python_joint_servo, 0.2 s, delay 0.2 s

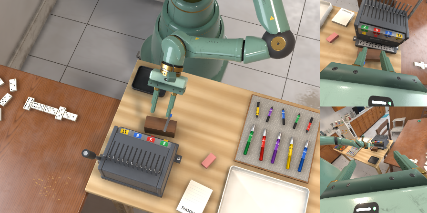R joints 27 31 -6 136 -122 91 -38, 379 -97 383, 27 90 -33, 95 -31 -9, 110. L joints 24 59 -51 117 30 -94 -61, 462 389 112, 64 42 -65, 55 -84 0, 39. Torso joints 406. Camera 785 836 1361, -24 -34 -91, -79 62 -2
right.servo_j([0.471, 0.540, -0.099, 2.371, -2.122, 1.595, -0.666])
right.gripper.move(0.110)
left.servo_j([0.424, 1.036, -0.882, 2.044, 0.521, -1.639, -1.065])
left.gripper.move(0.039)
torso.move(0.406)

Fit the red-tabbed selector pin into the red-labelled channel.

right.servo_j([0.472, 0.540, -0.100, 2.371, -2.123, 1.595, -0.664])
left.servo_j([0.404, 1.061, -0.844, 2.179, 0.608, -1.791, -1.007])
